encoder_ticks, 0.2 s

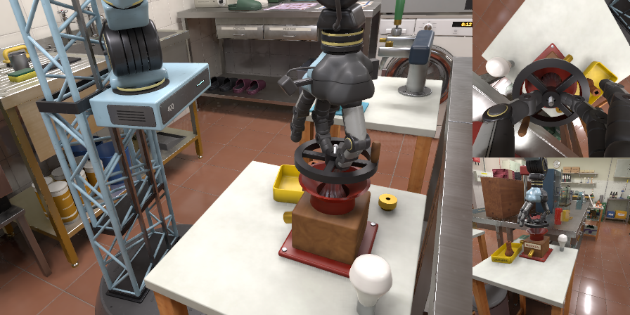R joints 50 28 30 107 -18 50 -136, 618 -277 1044, 0 0 -100, -57 82 0, 28, tips 0 -27 175, 30 95 176, 0 24 177, -30 95 177. Torso joints 519. Camera 647 -838 1357, -31 81 -50, 95 31 -8
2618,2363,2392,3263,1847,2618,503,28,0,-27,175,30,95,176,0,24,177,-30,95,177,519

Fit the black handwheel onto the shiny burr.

2616,2368,2389,3265,1844,2611,506,13,0,-3,165,30,95,176,0,-11,160,-30,94,177,519
